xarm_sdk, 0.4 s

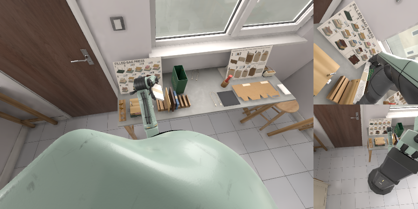R 509 353 971, 24 -29 -93, 77 63 1, 115, tips 20 -21 142, 28 138 142, 5 127 147, -16 128 145. Base. Head 34 60. Camera 85 38 1661, 42 28 -86, 56 -83 0
arm.set_servo_cartesian([509.2, 352.8, 971.4, 179.7, 22.0, 129.2])
arm.set_gripper_position(850)
arm.move_thumb(19.6, -20.6, 142.4)
arm.move_index(27.8, 137.8, 142.4)
arm.move_middle(5.2, 127.2, 147.1)
arm.move_ring(-15.8, 127.6, 144.9)
base.move(0.0, 0.0, 0.0)
head.move(34.4, 59.7)

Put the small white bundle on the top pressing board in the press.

arm.set_servo_cartesian([455.0, 409.8, 939.6, 177.7, 42.6, 128.2])
arm.move_thumb(17.7, -15.4, 143.5)
arm.move_index(27.5, 122.9, 148.2)
arm.move_middle(5.2, 127.1, 147.1)
